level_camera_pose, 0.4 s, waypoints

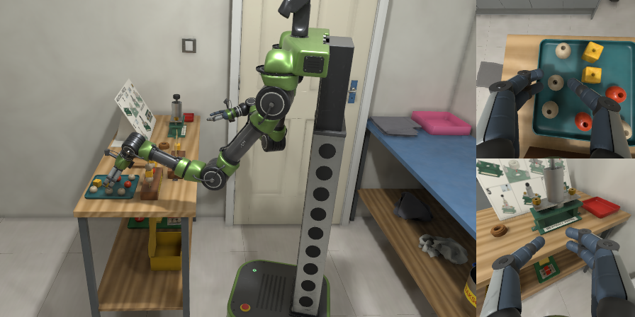R -118 783 2202, -88 34 32, 34 0 94, 32, tips 0 -26 146, 12 24 147, -12 24 147. L -505 847 1530, -54 83 -13, -6 12 99, 36, tips 0 27 146, 12 -26 147, -12 -26 146. Base. Camera 904, 2 42 91, 100 -4 0
R471696800412534532534500594032t500500500i500500500m500500500 L374712633446583487494512599036t500500500i500500500m500500500 B500500500

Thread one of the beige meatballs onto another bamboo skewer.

L374720633446583487494512599036
